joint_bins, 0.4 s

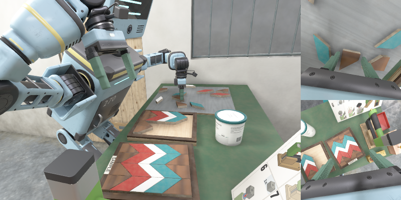R joints 163 66 -77 120 -70 115 -123, 399 -332 331, 33 -8 -94, -1 -100 8, 110. L joints 126 80 -91 136 90 -90 76, 370 335 40, 0 0 -100, 33 -94 0, 65. Torso joints 265. Base. Camera 670 -705 444, -42 83 -36, 90 42 -7

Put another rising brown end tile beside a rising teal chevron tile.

128 128 128 128 128 128 128 255 126 128 127 128 125 130 127 152 128 128 128 128
